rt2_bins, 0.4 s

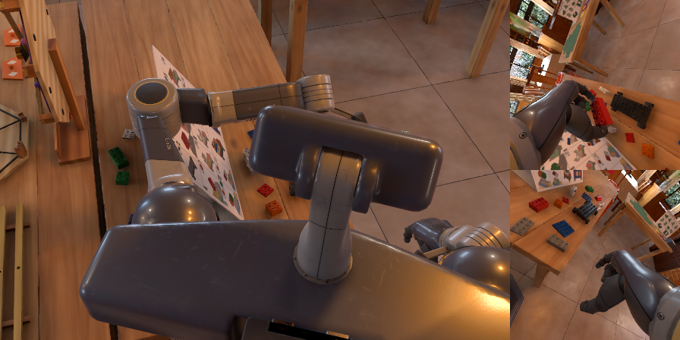R 362 -200 114, 0 0 -100, 87 49 0, 54, tips 15 0 125, 15 94 125, 6 43 75, -10 40 66, -22 39 60. L 581 90 231, 4 26 -97, -99 13 0, 38, tips 15 -10 124, 16 -82 125, 6 -45 63, -10 -42 56, -22 -41 51. Base. Camera -304 0 1129, 62 15 -77, 23 -97 0

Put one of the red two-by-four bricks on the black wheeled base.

0 128 128 128 128 128 128 111 128 128 128 128 128 128 128 128 128 128 128 128 128 128 128 126 128 65 129 129 186 194 128 128 128 128 128 128 128 128 128 128 128 128 128 128 128 128 128 128
